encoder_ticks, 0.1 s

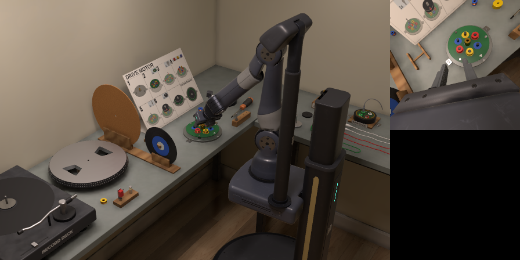R joints -9 9 129 -72 28 -77, 413 -41 111, 56 -35 -75, -53 -85 1, 38. Torso joints 428. Base. Camera -624 1637 1261, 46 -72 -51, -84 -54 0
1942,2149,3512,1229,2361,1171,38,428,0,0,2048

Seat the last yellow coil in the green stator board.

1815,2103,3478,1404,2478,1089,38,428,0,0,2048
